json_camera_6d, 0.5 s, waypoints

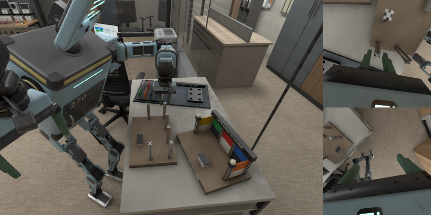R -265 91 367, 0 77 64, -41 58 -70, 110. L 17 -25 915, -1 78 63, -100 5 -8, 32. Base. Camera 699, 1 -77 -63
{"right": {"position": [-0.265, 0.091, 0.367], "rotation": [0.910, 0.265, -0.319, -0.414, 0.581, -0.701], "gripper": 0.110}, "left": {"position": [0.017, -0.025, 0.915], "rotation": [0.092, 0.625, -0.775, -0.996, 0.051, -0.077], "gripper": 0.032}, "base": [0.000, 0.000, 0.000]}

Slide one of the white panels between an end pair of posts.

{"right": {"position": [-0.265, 0.091, 0.367], "rotation": [0.910, 0.265, -0.319, -0.414, 0.581, -0.701], "gripper": 0.110}, "left": {"position": [0.017, -0.047, 0.898], "rotation": [0.092, 0.626, -0.774, -0.996, 0.051, -0.077], "gripper": 0.032}, "base": [0.000, 0.000, 0.000]}
